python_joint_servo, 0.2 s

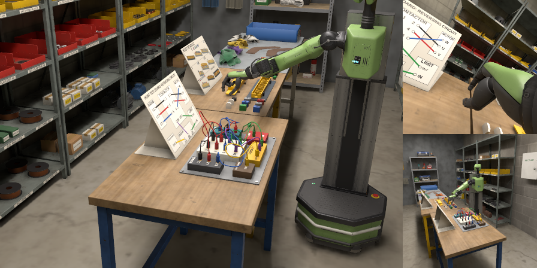R joints 11 59 106 -107 84, 437 -591 949, 9 -38 -92, 0 -92 38, 12, tips 15 28 124, 15 67 125, 6 43 74, -10 40 66. Torso joints 632. Base. Camera 2542 169 1676, -84 -36 -40, -40 92 1
arm.servo_j([0.192, 1.036, 1.842, -1.863, 1.462])
arm.gripper.move(0.012)
arm.move_thumb(0.015, 0.028, 0.124)
arm.move_index(0.015, 0.067, 0.125)
arm.move_middle(0.006, 0.043, 0.074)
arm.move_ring(-0.010, 0.040, 0.066)
torso.move(0.632)
base.move(0.000, 0.000, 0.000)

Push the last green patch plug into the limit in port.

arm.servo_j([0.076, 1.048, 1.939, -1.820, 1.650])
arm.move_thumb(0.014, 0.028, 0.124)
arm.move_index(0.015, 0.066, 0.125)
arm.move_middle(0.006, 0.044, 0.074)
arm.move_ring(-0.010, 0.041, 0.066)
